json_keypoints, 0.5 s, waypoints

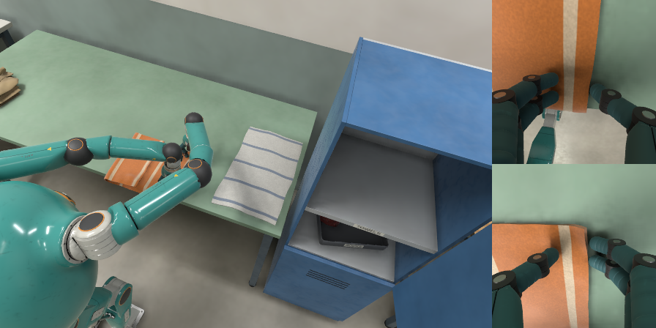R 625 -237 819, 1 9 -100, -1 -100 -9, 34, tips 0 -26 145, 12 25 147, -12 25 146. L 447 -234 819, -1 8 -100, 0 -100 -8, 35, tips 0 27 146, 12 -25 147, -12 -25 147. Base. Camera -159 -655 1911, 61 13 -79, 32 -94 9
{"right": {"points": [623.9, -247.5, 938.4, 625.0, -209.8, 821.3, 624.6, -263.4, 816.5], "thumb": [0.0, -25.8, 145.3], "index": [11.5, 25.4, 146.6], "middle": [-11.5, 24.8, 146.4]}, "left": {"points": [448.0, -243.7, 938.7, 447.1, -261.5, 816.9, 447.0, -206.6, 821.3], "thumb": [0.0, 27.1, 145.7], "index": [11.5, -25.2, 146.9], "middle": [-11.5, -25.0, 146.9]}, "base": [0.0, 0.0, 0.000]}

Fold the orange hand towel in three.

{"right": {"points": [623.9, -242.7, 938.2, 625.0, -211.4, 820.9, 624.7, -249.1, 816.9], "thumb": [0.0, -17.8, 145.2], "index": [11.5, 16.1, 146.6], "middle": [-11.5, 15.9, 146.4]}, "left": {"points": [447.1, -237.9, 936.5, 446.4, -243.3, 815.3, 446.4, -208.4, 818.8], "thumb": [0.0, 16.7, 145.7], "index": [11.5, -14.1, 146.9], "middle": [-11.5, -13.9, 146.9]}}
